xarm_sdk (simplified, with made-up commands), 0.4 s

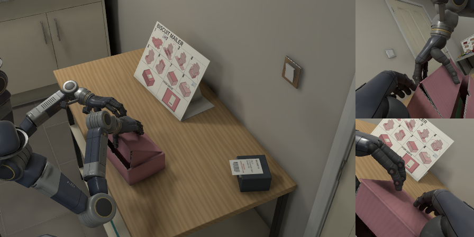R 489 -4 944, 7 13 -99, 91 39 12, 86, tips 15 -4 124, 21 96 126, 4 97 125, -13 97 122, -28 95 107. L 478 97 945, 31 -67 -68, -49 50 -71, 63, tips 15 -11 125, 21 -89 125, 4 -89 125, -13 -90 121, -28 -90 109. Base. Camera 127 -1195 2092, 33 68 -65, 90 -44 0
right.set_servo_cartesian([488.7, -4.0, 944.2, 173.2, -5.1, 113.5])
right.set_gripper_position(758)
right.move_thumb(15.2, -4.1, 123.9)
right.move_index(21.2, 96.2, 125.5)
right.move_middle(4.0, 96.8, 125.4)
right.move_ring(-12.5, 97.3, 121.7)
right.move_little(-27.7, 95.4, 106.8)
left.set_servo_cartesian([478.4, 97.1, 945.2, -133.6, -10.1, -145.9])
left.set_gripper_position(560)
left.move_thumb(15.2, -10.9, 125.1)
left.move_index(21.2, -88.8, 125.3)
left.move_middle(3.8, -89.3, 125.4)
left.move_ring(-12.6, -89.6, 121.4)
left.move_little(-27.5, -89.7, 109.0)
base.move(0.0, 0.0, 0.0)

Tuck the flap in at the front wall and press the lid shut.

right.set_servo_cartesian([485.2, -4.8, 934.1, 173.4, -4.8, 113.4])
right.set_gripper_position(629)
right.move_thumb(13.5, 1.8, 124.5)
right.move_index(21.2, 96.4, 125.5)
right.move_middle(4.0, 97.0, 125.5)
right.move_ring(-12.5, 96.9, 121.6)
right.move_little(-28.1, 97.6, 105.7)
left.set_servo_cartesian([478.3, 97.4, 939.3, -133.9, -10.4, -145.8])
left.set_gripper_position(831)
left.move_thumb(14.8, 20.3, 119.3)
left.move_index(21.2, -89.0, 125.3)
left.move_middle(3.8, -89.0, 125.4)
left.move_ring(-12.6, -89.8, 121.4)
left.move_little(-27.9, -91.4, 108.9)
base.move(0.0, 0.1, 0.0)
